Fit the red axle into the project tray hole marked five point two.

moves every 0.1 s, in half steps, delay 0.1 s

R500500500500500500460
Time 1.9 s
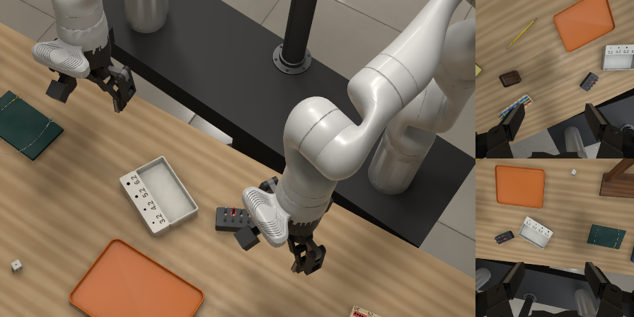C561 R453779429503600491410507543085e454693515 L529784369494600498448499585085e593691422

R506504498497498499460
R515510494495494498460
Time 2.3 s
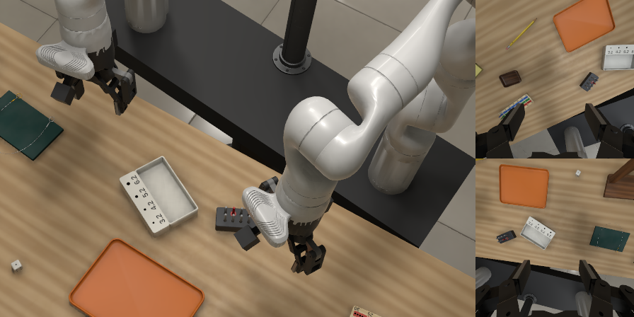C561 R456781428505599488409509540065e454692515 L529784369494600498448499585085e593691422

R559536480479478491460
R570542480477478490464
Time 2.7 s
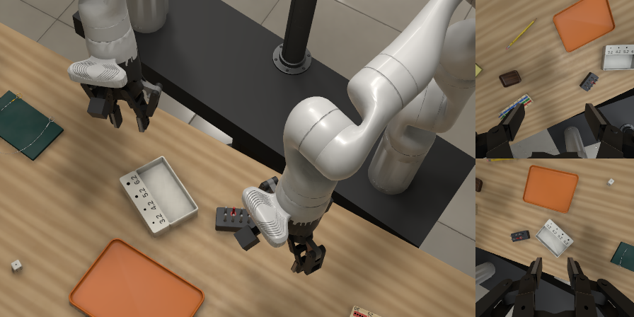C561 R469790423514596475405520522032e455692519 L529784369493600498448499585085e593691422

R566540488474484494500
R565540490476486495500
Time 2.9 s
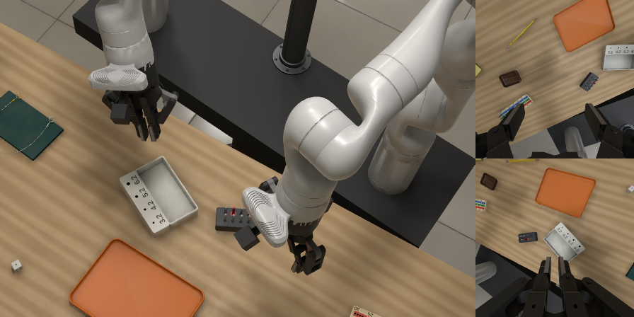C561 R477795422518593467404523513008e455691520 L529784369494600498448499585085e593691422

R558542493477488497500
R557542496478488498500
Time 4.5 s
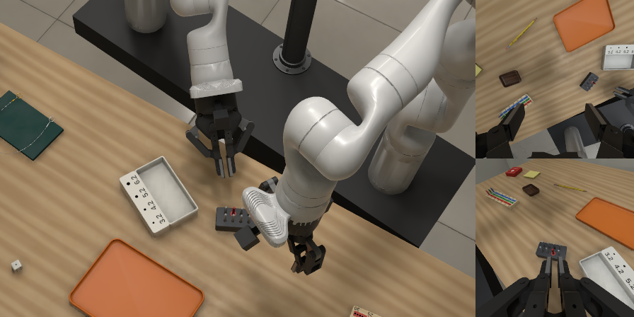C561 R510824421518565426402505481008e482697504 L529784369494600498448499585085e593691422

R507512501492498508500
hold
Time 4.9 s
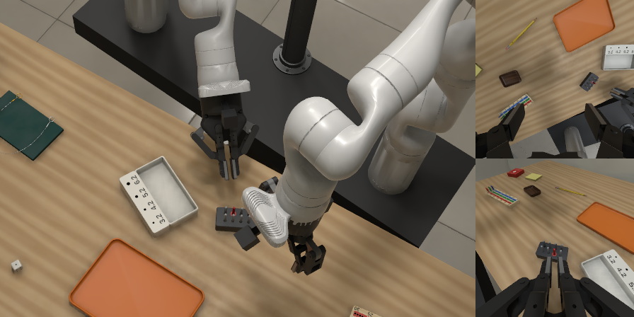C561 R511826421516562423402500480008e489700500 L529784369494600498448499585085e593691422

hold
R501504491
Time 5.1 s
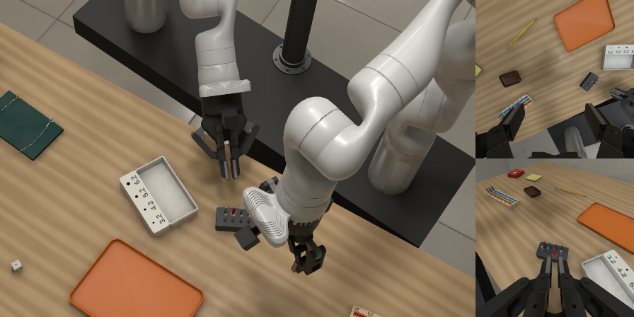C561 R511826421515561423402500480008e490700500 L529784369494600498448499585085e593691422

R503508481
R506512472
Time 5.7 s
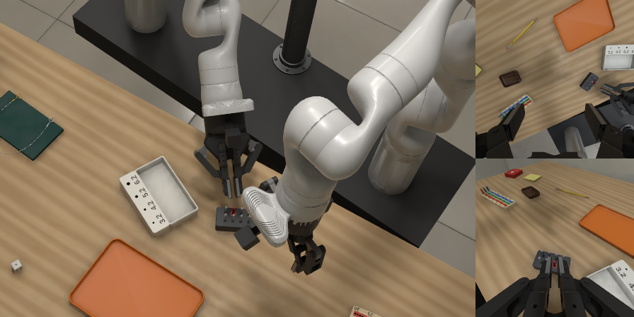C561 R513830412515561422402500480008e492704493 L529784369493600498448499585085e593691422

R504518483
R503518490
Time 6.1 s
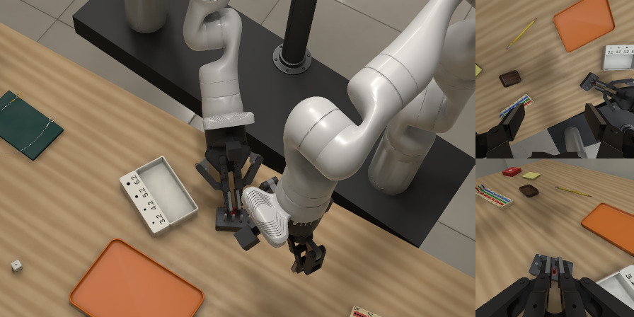C561 R513834409516561422402500481008e494708487 L529784369494600498448499585085e593691422

R500508500
hold
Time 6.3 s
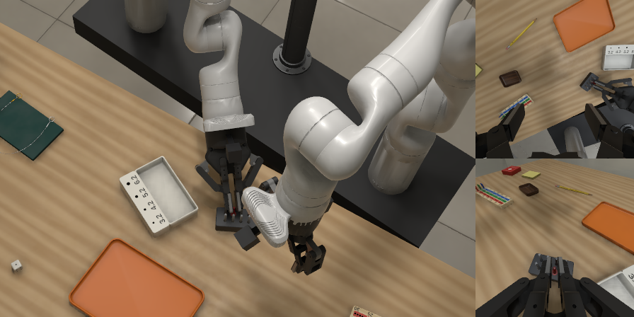C561 R514835409516561422402500480008e494709486 L529784369493600498448499585085e593691422

R500502500
hold
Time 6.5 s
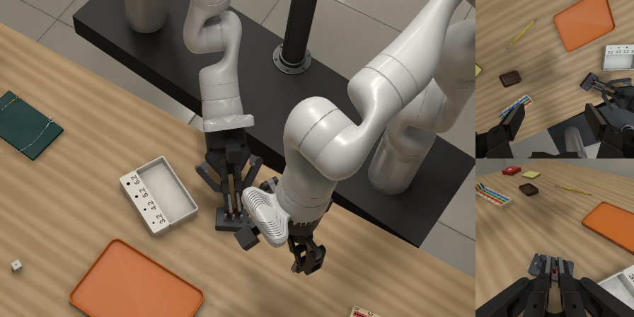C561 R514835409516561422402500480008e494710485 L529784369493600498448499585085e593691422

R500500500500500500492
R500500500
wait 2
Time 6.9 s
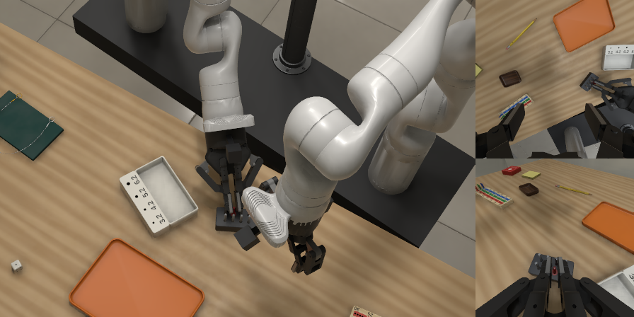C561 R514835409516561422402500480008e494710485 L529784369494600498448499585085e593691422

hold
hold
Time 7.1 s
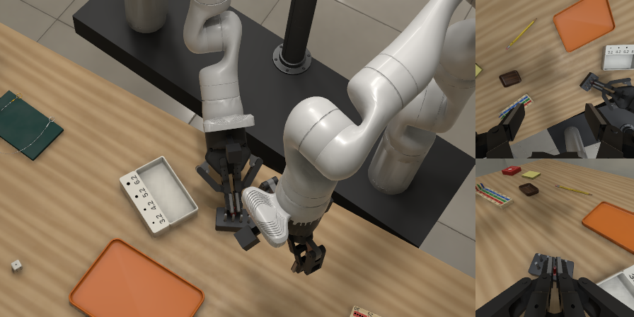C561 R514835409516561422402500480004e494710485 L529784369494600498448499585085e593691422

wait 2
R500494500
R500488500
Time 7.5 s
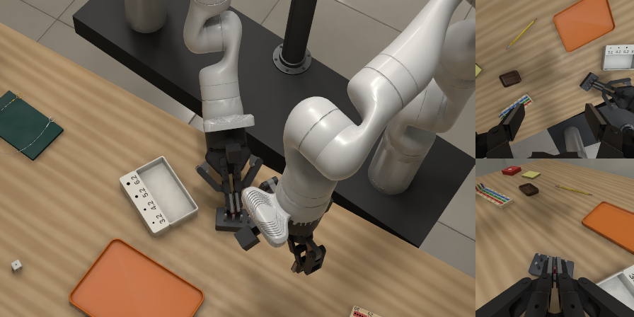C561 R514835409516561422402500480003e494710485 L529784369494600498448499585085e593691422

R500478500
R500472500
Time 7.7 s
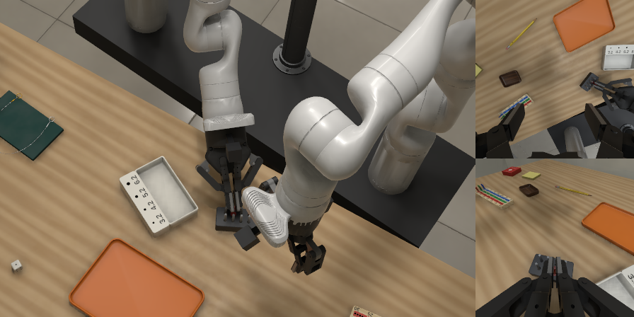C561 R514834409516561422402500480003e494709486 L529784369494600498448499585085e593691422

R500468500
R498462501
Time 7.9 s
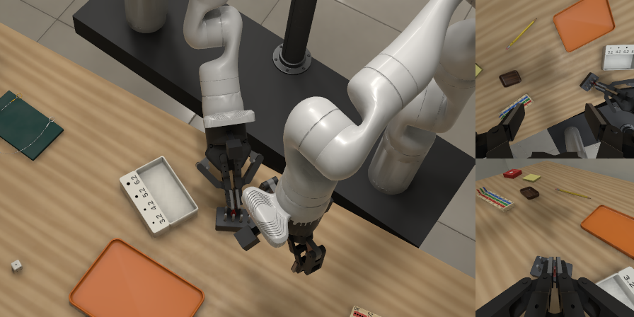C561 R514831409516560422402500480003e492706489 L529784369493600498448499585085e593691422

R488454503
R476452504500498500500
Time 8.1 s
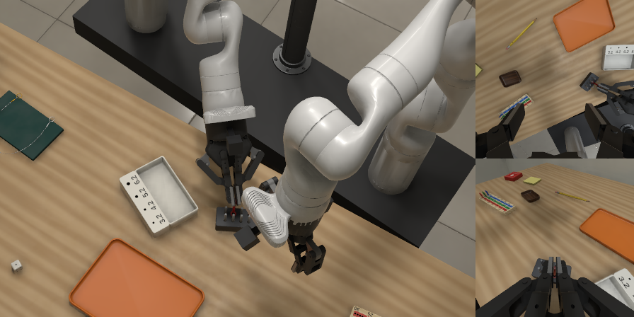C561 R514827409516560422402500480003e491704493 L529784369493600498448499585085e593691422

R453464506500496500500
R435478511500494500500
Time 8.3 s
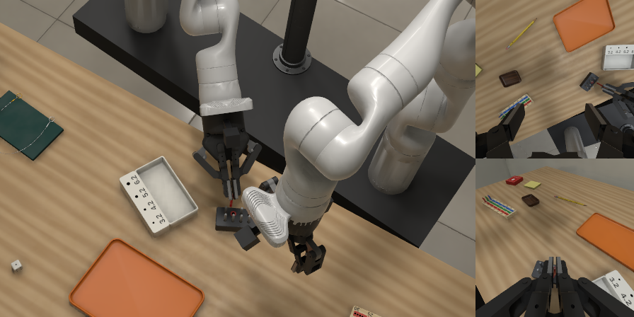C561 R511821409516560422402500480003e486700498 L529784369493600498448499585085e593691422

R431488511500492500500
R435494511500492500500
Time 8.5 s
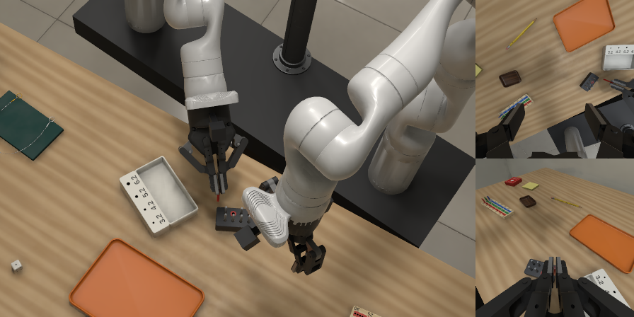C561 R504819411517560422402500478003e479698501 L529784369493600498448499585085e593691422

R437498511500494500500
R439502510500494500500
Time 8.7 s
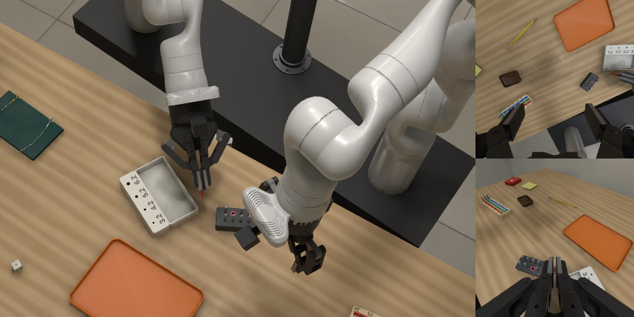C561 R497818412519560423403499475003e472697502 L529784369493600498448499585085e593691422

R438504508502492499500
R437508509502492499500
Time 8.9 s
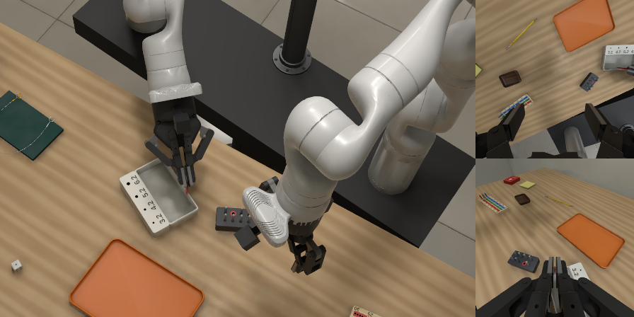C561 R490818413521560423404499473003e466696502 L529784369493600498448499585085e593691422

R435512510500494500500
R437518511499494498500
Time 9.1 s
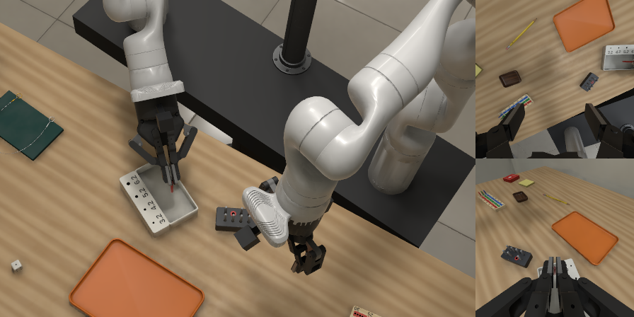C561 R483819414523561424404499471003e460696502 L529784369493600498448499585085e593691422

R445522509
R453526506500496500500
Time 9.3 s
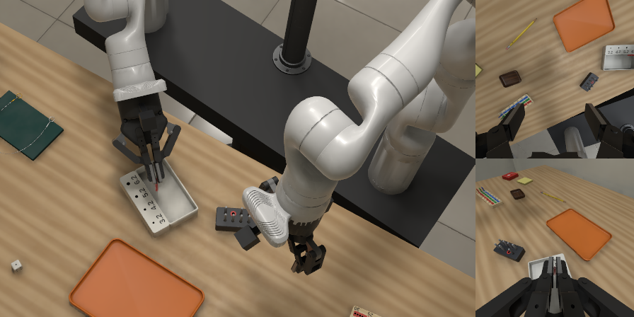C561 R476820415525560424405500469003e454697500 L529784369493600498448499585085e593691422

R467526503
R477526501
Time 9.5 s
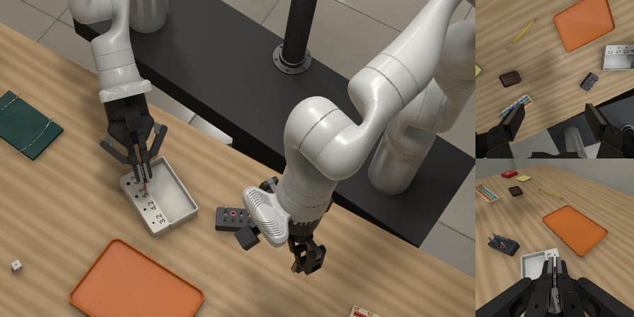C561 R471823416526560425406500467003e449699498 L529784369493600498448499585085e593691422

R490522502
R494514500
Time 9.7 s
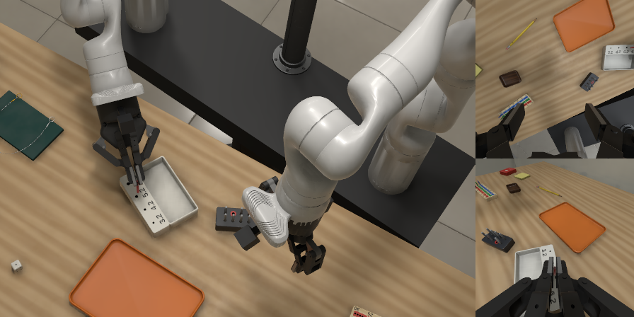C561 R468826416526560425406500467003e446701494 L529784369493600498448499585085e593691422

R498510501
hold
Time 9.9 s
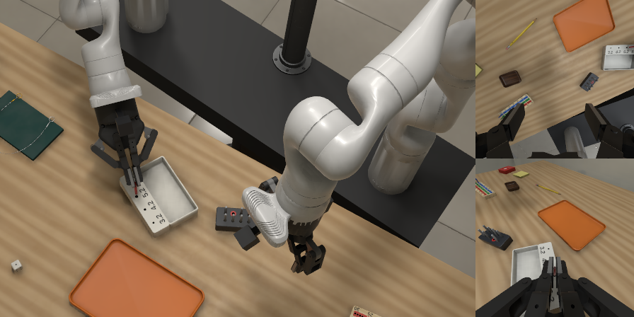C561 R467828417526560425406500467003e445702492 L529784369493600498448499585085e593691422

R500502500
hold
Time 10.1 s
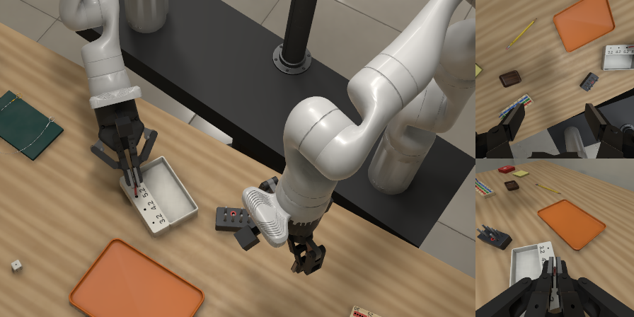C561 R467828417526560425406500467003e445703492 L529784369493600498448499585085e593691422

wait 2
R502502499
R502506499
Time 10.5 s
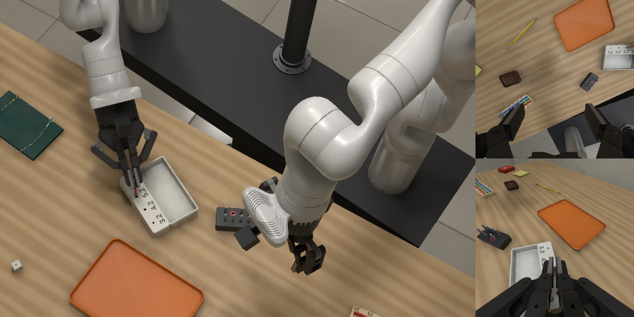C561 R467828417526560425406500467003e445703491 L529784369494600498448499585085e593691422

R502508499
R500510500
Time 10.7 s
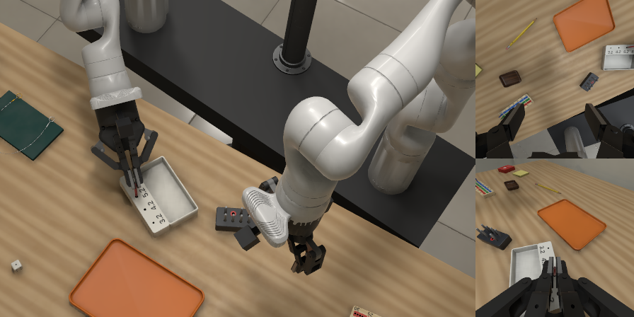C561 R467829416526560425406500467003e445703491 L529784369494600498448499585085e593691422

R500510500
R500512500
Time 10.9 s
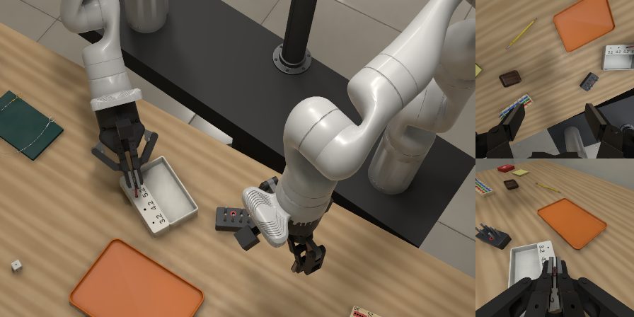C561 R467830416526560425406500467003e445704489 L529784369494600498448499585085e593691422

R501512502
R501512502
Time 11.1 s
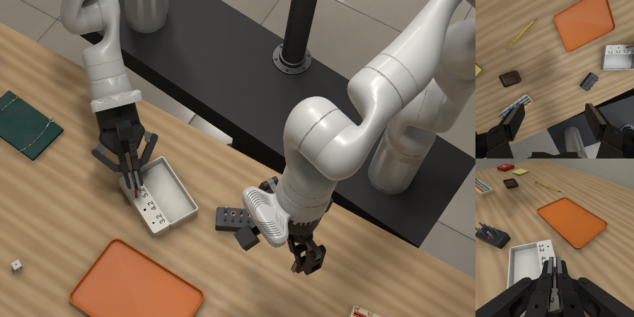C561 R467831416526560425406500467003e445705488 L529784369494600498448499585085e593691422

R500510500
R500512500
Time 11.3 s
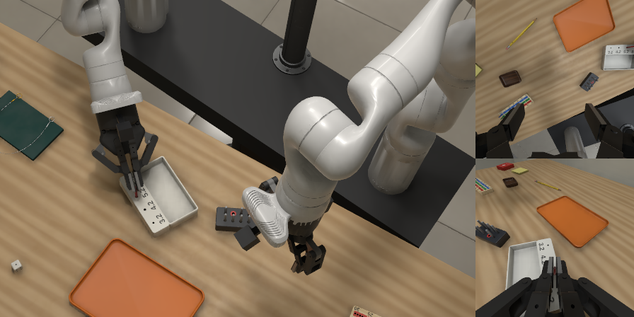C561 R467833417526560425406500467003e444706486 L529784369494600498448499585085e593691422

R500510500
R502510499
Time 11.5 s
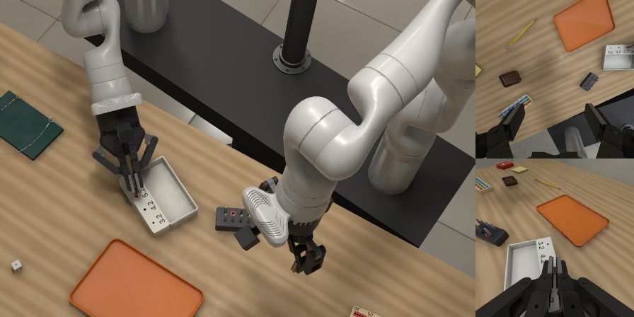C561 R467834417526560425406500467003e444707484 L529784369493600498448499585085e593691422

R502512499
R500510500
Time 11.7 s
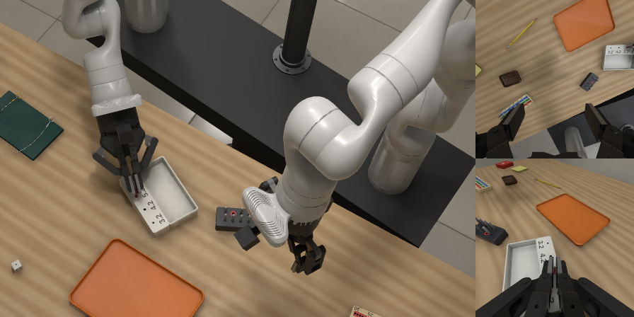C561 R467835417526560425406500467003e444708483 L529784369493600498448499585085e593691422

hold
R498500501
